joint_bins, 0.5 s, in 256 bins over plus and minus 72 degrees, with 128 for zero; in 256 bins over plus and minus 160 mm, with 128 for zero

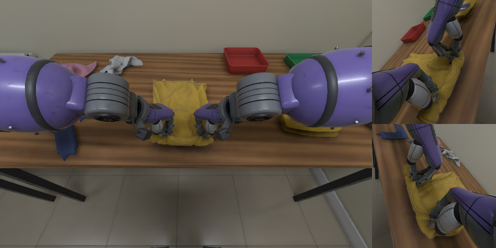R joints 129 46 -111 129 56 -54 57, 438 -61 62, -7 -6 -100, 78 61 -9, 0, tips 19 44 122, 22 58 127, 9 54 126, -13 48 122. L joints 123 49 -105 130 56 -57 54, 438 71 62, -7 5 -100, -79 61 8, 0, tips 19 -50 120, 23 -62 127, 5 -54 125, -13 -49 122. Torso joints 345. Base. Head 0 52. Camera 185 0 437, 62 0 -78, 0 -100 0

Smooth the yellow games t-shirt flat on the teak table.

124 126 123 129 124 130 126 0 128 128 128 128 128 128 128 128 128 128 128 128 123 127 124 129 125 130 125 0 128 128 128 128 128 128 128 128 128 128 128 128 127 128 128 128 128 128
